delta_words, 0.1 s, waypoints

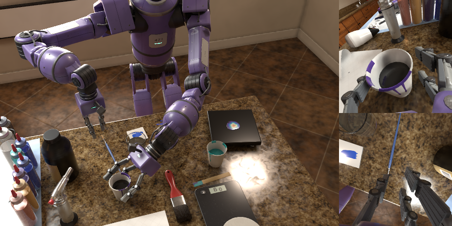R -315 928 942, 0 100 0, -89 0 -47, 32. L -209 995 698, -71 47 -53, -55 11 83, 94. Camera 1042, -2 67 74, 100 3 0

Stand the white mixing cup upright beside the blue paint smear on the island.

R right 0 tipaway 0 L down 1 tipaway 0 close 33
